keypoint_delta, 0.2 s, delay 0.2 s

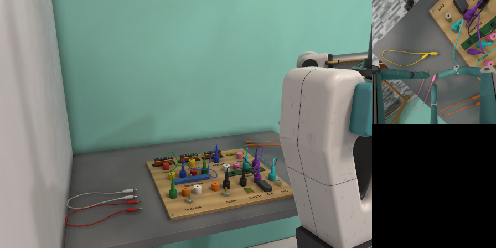R 411 414 1013, -1 100 -1, -61 1 79, 25, tips 0 -19 167, 16 9 168, -17 10 167. Base. Camera 516, 0 31 95, 100 1 0

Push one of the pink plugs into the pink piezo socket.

R555555539505501509501501493t500499500i500500500m500500500 B500500500
